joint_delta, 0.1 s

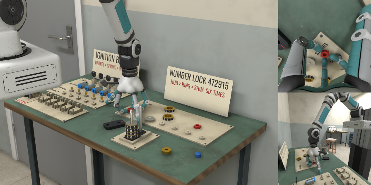R joints -21 65 86 0 29 24, 590 204 -1, 0 0 -100, 100 -6 0, 31, tips 0 -23 132, 112 -36 130, 14 19 132, -14 19 132, -112 -37 129. Torso joints 869. Base. Camera -225 -894 593, 58 74 -35, 78 -62 -1

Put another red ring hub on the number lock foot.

R499503498500500501487t500508501i501500499m495494501r505494501l500500500 B500500500
